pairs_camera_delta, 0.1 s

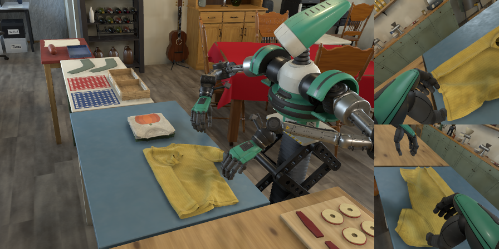R 87 13 1455, 14 95 29, -50 32 -80, 44, tips 15 17 124, 21 76 125, 4 77 125, -13 77 122, -28 79 109. L 165 168 1160, -16 85 50, 92 -5 38, 44, tips 15 -17 124, 21 -77 125, 4 -77 126, -13 -77 122, -28 -79 110. Base. Camera 1596, 4 -89 -46

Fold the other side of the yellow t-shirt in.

R: position x=-1 y=+4 z=+2 rotation rx=+0.2 ry=-0.6 rz=+0.1 grip=+1 thumb thumb_x=+0 thumb_y=+0 thumb_z=+0 index index_x=+0 index_y=+0 index_z=+0 middle middle_x=+0 middle_y=+0 middle_z=+0 ring ring_x=+0 ring_y=+0 ring_z=+0 little little_x=+0 little_y=+0 little_z=+0 | L: position x=-1 y=+4 z=+1 rotation rx=+0.1 ry=+0.1 rz=-0.1 thumb thumb_x=+0 thumb_y=-1 thumb_z=+0 index index_x=+0 index_y=+1 index_z=+0 middle middle_x=+0 middle_y=+1 middle_z=+0 ring ring_x=+0 ring_y=+1 ring_z=+0 little little_x=+0 little_y=+0 little_z=+0
